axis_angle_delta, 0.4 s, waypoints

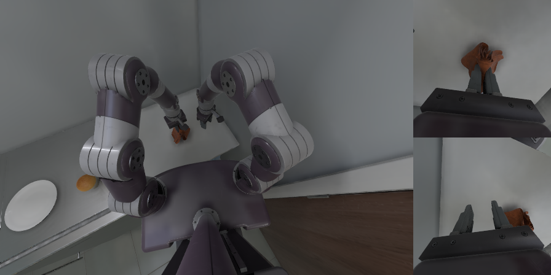R 385 -79 278, 0 0 -100, -72 69 0, 42. L 390 71 254, -1 -1 -100, -34 94 0, 11. Base. Camera 2 -11 919, 42 -8 -90, -18 -98 0

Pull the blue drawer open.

right position: 0.0 0.0 0.0; rotation: -0.01 -0.01 1.00 25.7
left position: 0.8 4.9 4.0; rotation: 0.04 -0.01 -1.00 10.9; gripper: 0.7
base: 0.0 0.0 0.0
